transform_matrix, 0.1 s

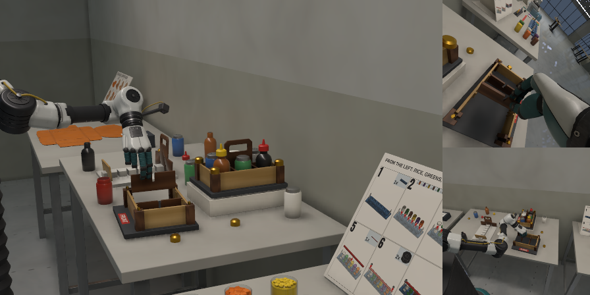R 300 -676 978, 2 -2 -100, -47 -88 1, 1, tips 15 38 124, 24 54 126, 6 54 125, -9 40 59, -20 38 56. Base. Camera -711 -1990 1431, 69 69 -23, 70 -71 -2
matrix: 0.881 -0.473 0.016 0.300 -0.472 -0.881 -0.020 -0.676 0.023 0.010 -1.000 0.978; gripper: 0.001; thumb: 0.015 0.038 0.124; index: 0.024 0.054 0.126; middle: 0.006 0.054 0.125; ring: -0.009 0.040 0.059; little: -0.020 0.038 0.056
base: 0.000 0.000 0.000

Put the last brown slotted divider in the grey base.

matrix: 0.873 -0.488 0.017 0.301 -0.487 -0.873 -0.028 -0.676 0.029 0.016 -0.999 0.978; gripper: 0.000; thumb: 0.017 0.059 0.116; index: 0.021 0.043 0.123; middle: 0.005 0.045 0.120; ring: -0.010 0.040 0.059
